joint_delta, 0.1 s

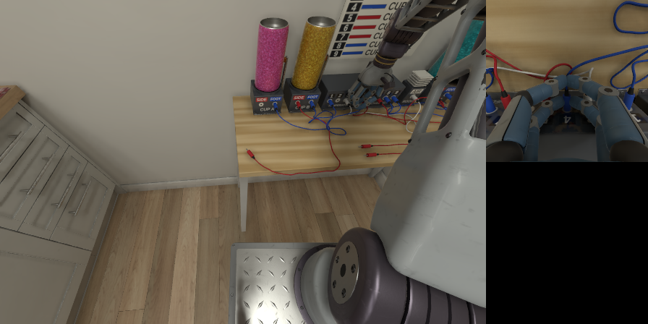R joints 23 44 83 -1 53 -117, 895 -256 47, 0 -1 -100, -8 100 -1, 0, tips 19 -5 144, 18 5 144, -18 10 145, -18 -11 146. Torso joints 353. Base. Head 0 55. Camera 303 190 494, 58 0 -82, 0 -100 0

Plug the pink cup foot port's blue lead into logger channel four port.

R502492514502487497500t500517490i500473483m500467480r500535479 B500500500
